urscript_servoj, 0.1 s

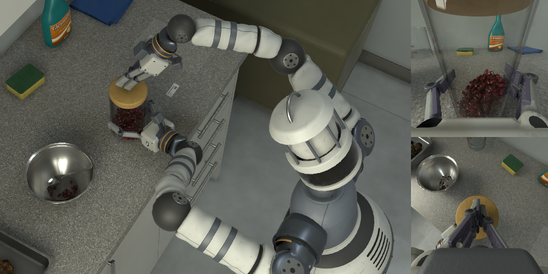R joints 148 5 47 46 150 63 172, 593 -31 205, 48 35 -81, 59 -81 0, 0. L joints 121 9 59 97 11 68 119, 599 -34 62, 97 -19 -12, -19 -98 0, 97. Torso joints 418. Camera -9 906 1588, 21 -53 -82, -88 -47 8
servoj([2.5778, 0.0793, 0.8200, 0.8077, 2.6224, 1.0912, 2.9964]) # right
rq_move(255) # right
servoj([2.1170, 0.1487, 1.0297, 1.6876, 0.1964, 1.1820, 2.0708]) # left
rq_move(49) # left
set_torso([0.418])

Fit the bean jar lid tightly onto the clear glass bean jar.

servoj([2.5748, 0.0510, 0.8290, 0.7273, 2.6268, 1.1624, 2.9793]) # right
servoj([2.1260, 0.1507, 1.0318, 1.6959, 0.1993, 1.1876, 2.0682]) # left
rq_move(72) # left
set_torso([0.417])
